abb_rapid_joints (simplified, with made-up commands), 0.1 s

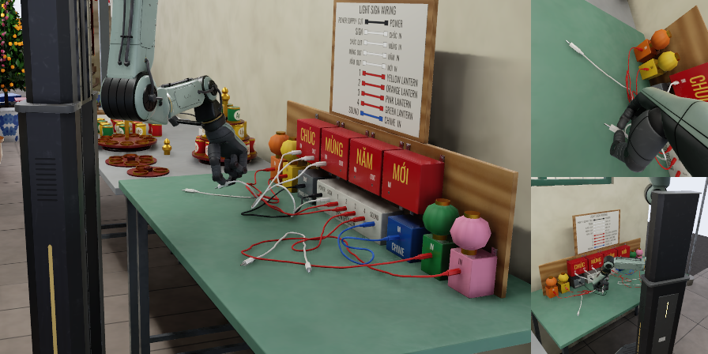R joints -69 -18 110 -18 -74 8, 239 257 73, 7 -38 -92, 54 79 -28, 0, tips 23 44 129, 25 66 131, 9 53 78, -14 51 70. Torso joints 834. Base. Camera 313 -1598 546, 1 97 -23, 100 -1 2
MoveAbsJ [-68.8,-17.8,109.9,-17.9,-74.4,8.2], v10, fine, tool0;
g_MoveTo 0.0;
Set_thumb [22.7,43.6,128.5];
Set_index [24.6,65.7,131.5];
Set_middle [8.6,53.5,78.5];
Set_ring [-14.0,50.9,69.8];
Set_torso [834.0];
Set_base [0.0,0.0,0.0];

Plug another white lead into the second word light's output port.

MoveAbsJ [-67.8,-17.2,110.5,-20.3,-79.1,15.6], v100, fine, tool0;
Set_thumb [24.7,62.1,118.1];
Set_index [28.8,47.2,119.0];
Set_middle [8.6,53.5,77.6];
Set_ring [-14.0,50.9,69.3];
